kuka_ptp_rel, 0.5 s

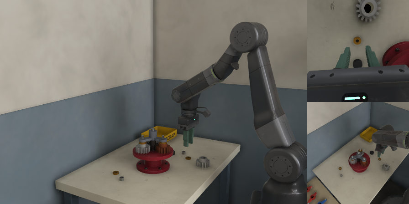R joints 19 28 94 0 58 -9, 454 -203 878, 0 0 -100, 18 98 0, 36. Torso joints 349. Base. Camera 103 1085 1347, 36 -91 -21, -93 -37 -1

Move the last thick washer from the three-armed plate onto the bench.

PTP_REL {A1 -5.00, A2 -3.90, A3 -12.70, A4 -0.26, A5 16.84, A6 14.59}
